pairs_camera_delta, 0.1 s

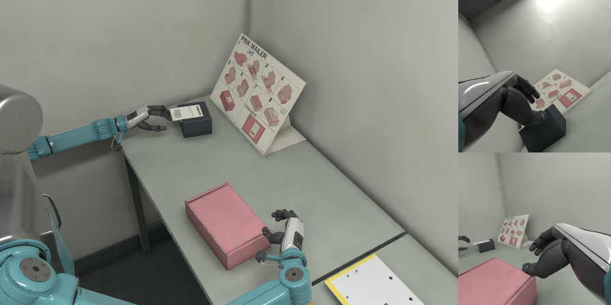R 111 186 1125, -46 -8 88, 63 -73 27, 30, tips 15 24 125, 21 69 126, 4 70 125. L -228 -107 1543, 84 22 49, -47 74 48, 30, tips 15 -24 124, 21 -70 126, 4 -69 125. Base. Camera 1037, 0 -75 -66

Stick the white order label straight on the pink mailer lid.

R: position x=+0 y=+0 z=+0 grip=+1 thumb thumb_x=+0 thumb_y=+1 thumb_z=+0 index index_x=+0 index_y=+0 index_z=+0 middle middle_x=+0 middle_y=+0 middle_z=+0 | L: position x=-11 y=-18 z=+33 rotation rx=+0.6 ry=+0.2 rz=-0.9 grip=+1 thumb thumb_x=+0 thumb_y=+0 thumb_z=+0 index index_x=+0 index_y=+0 index_z=+0 middle middle_x=+0 middle_y=-1 middle_z=+0
